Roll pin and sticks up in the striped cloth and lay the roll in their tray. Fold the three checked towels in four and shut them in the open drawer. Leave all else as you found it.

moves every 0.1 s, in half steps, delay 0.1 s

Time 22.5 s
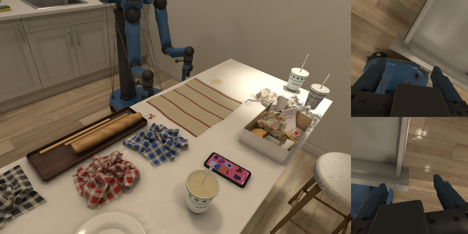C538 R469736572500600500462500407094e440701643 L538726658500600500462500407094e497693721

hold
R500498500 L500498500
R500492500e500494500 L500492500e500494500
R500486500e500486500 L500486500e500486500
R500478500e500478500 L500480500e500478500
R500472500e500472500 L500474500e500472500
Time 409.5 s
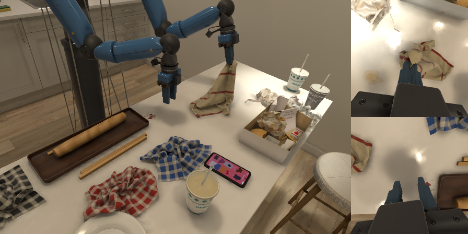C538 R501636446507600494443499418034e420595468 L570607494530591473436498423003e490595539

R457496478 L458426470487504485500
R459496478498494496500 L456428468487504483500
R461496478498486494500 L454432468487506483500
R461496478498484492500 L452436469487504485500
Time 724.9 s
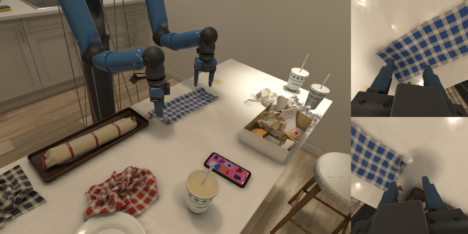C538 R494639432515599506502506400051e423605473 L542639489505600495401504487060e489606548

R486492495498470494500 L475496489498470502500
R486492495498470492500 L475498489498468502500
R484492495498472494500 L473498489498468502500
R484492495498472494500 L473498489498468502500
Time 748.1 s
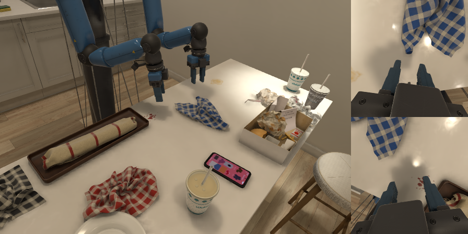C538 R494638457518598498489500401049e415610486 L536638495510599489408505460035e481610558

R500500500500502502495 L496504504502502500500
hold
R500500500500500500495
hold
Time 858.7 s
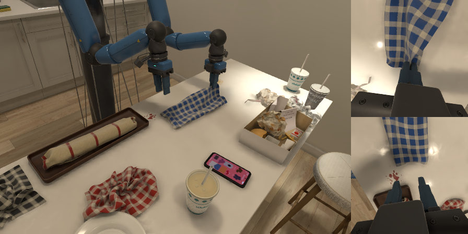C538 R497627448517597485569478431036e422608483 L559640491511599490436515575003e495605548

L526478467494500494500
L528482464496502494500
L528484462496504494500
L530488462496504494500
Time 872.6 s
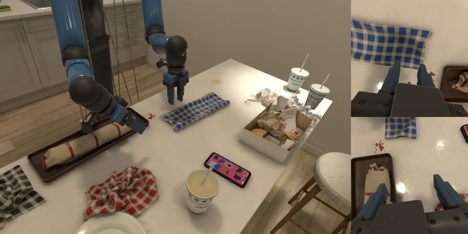C538 R473632401546579540573491432094e413599450 L510637447508599493422501437036e482598525

L496500496498498500500
hold
L500498502
L500500500
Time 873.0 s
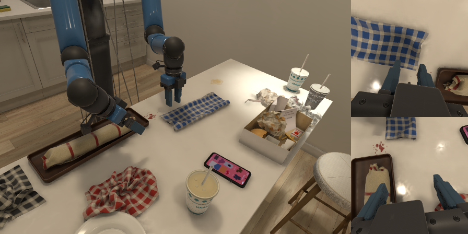C538 R473632401547578541573491432094e413599449 L508638445508599492425501434036e481597524

L499512490502500500500
L497526480506500502500
L497540474508500502500
L496548470508500502500
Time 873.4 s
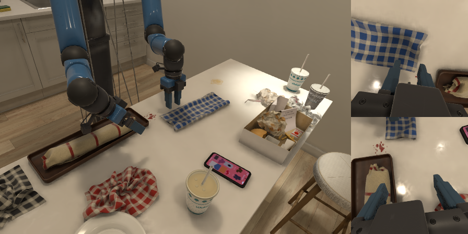C538 R472632401547578541573491432094e413599449 L508642442507600495425502434036e482594520

L497548478508500502500
L497544488506500502500
L498542496504500502500
L498538500502500502500
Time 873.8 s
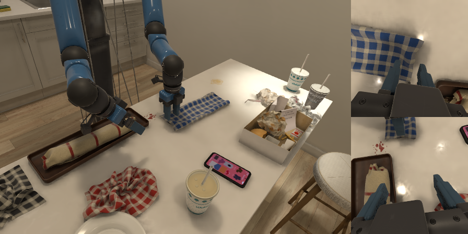C538 R472632401547578541573491432094e413599449 L507652438506600501425505434036e483589514

R500498500 L498528502
L500518500
hold
L500502500
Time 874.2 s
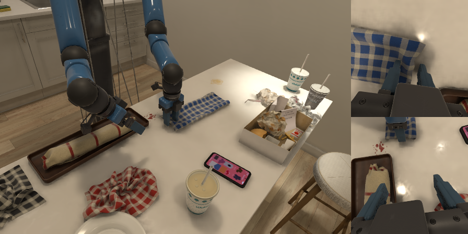C538 R473632401547578541573491432094e413599449 L507658438505600502425505434036e483588513

hold
hold
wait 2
L500502502
L500506502
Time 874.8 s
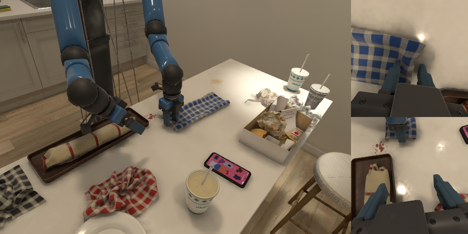C538 R473632401547578541573491432094e413599449 L507658438505600502425505434036e483588513

L500508500
L500508500
L500508500
L500508500500500500495
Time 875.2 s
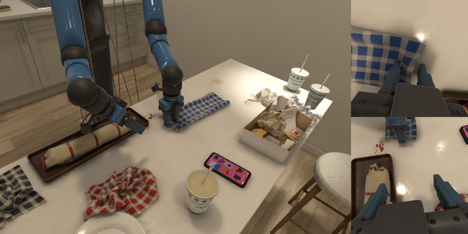C538 R472632401547578541573491432094e413599449 L507659438505600502425505434036e483588513

hold
hold
L500508500502500500505
L502508502502500500505
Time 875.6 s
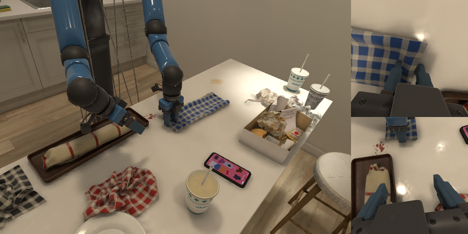C538 R472632401547578541573491432094e413599449 L507659438505600502425505434031e483588513

L504508504500498500504
L504508506500498500492
L504508506500500500500
L504508506500500500495
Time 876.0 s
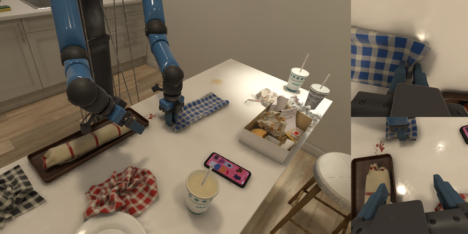C538 R472632401547578541573491432094e413599449 L508659438504600502425505434019e484588513

L504508506
L502510506500500500496
L504510506
L504510506500500500496
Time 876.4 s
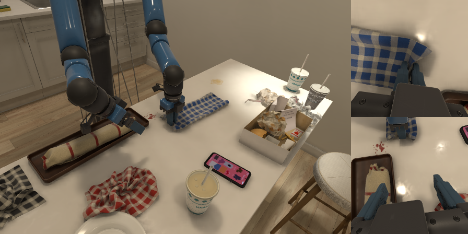C538 R472632401547578541573491432094e413599449 L508659439505600502425505434010e484588513

L504508508
L504508508
L506510508
L506510508502500500497
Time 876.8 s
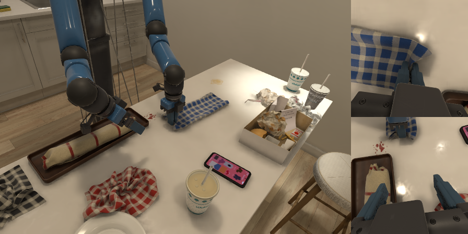C538 R472632401547578541573491432094e413599449 L509659439505600502425504434008e484589514

L504508508
L504508506500500500497
L504508506
hold
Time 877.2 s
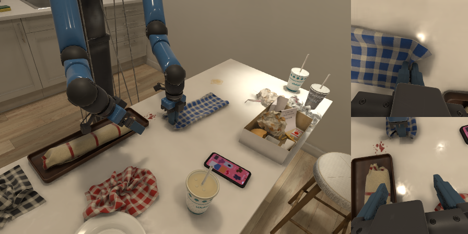C538 R472632401547578541573491432094e413599449 L510659440505600502425505434007e484589515

hold
hold
L502494502500500500500
L504488506498500498500
L506476508
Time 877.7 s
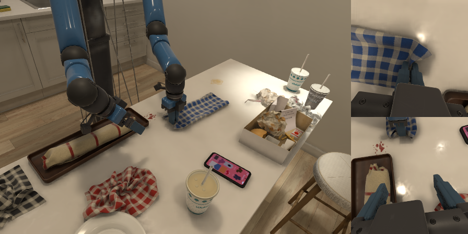C538 R473632401547578541573491432094e413599449 L510658440505600501425504434007e484590516

L507464510496500498500
L509458510494500498500
L509462512494500498500
L511464511494502498500
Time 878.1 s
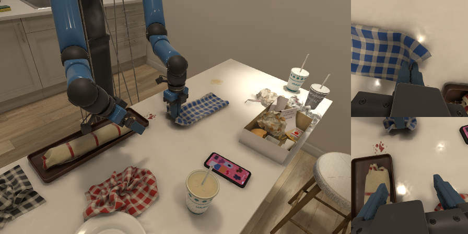C538 R473632401547578541573491432094e413599449 L512650443506600497425503434007e484594520

L515466513494502498500
L517466513494500498500
L519466515494500498500
L519468517492500498500
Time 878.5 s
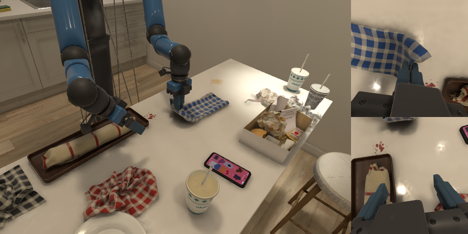C538 R473632401547578541573491432094e413599449 L516642445508599492425500434007e484597525

L521472521492500498500
L519476517494500498500
L513484511496500498500
L506492506
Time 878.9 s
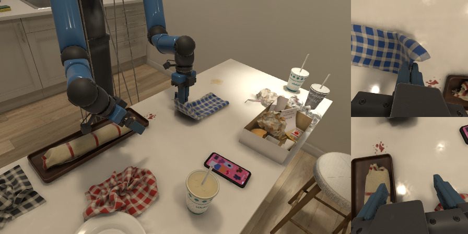C538 R473632401547578541573491432094e413599449 L519637449509599486425498434007e485599529

hold
hold
hold
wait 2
L502498502
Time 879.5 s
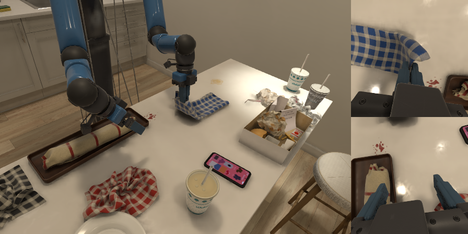C538 R473632401547578541573491432094e413599449 L520637449509599487425498434007e485599529

L508492508498500500500
L517484515494502500500
L525478523492502502500
L532474528490502503500
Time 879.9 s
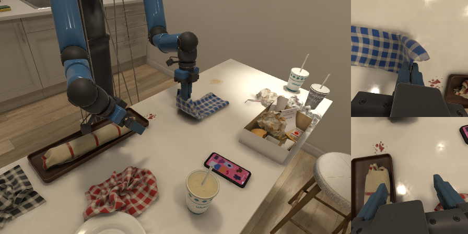C538 R472632401547578541573491432094e413599449 L523634452508598483424495435007e486600531

L536474532490502503500
L538478534490502503500
L538484532490502503500
L538486530488502501500
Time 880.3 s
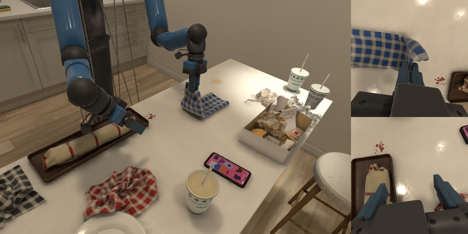C538 R473632401547578541573491432094e413599449 L531629459506597475423488437007e489602537

L538490530488502501500
L536494532490502503500
L536498532490502507500
L536504532493502510500
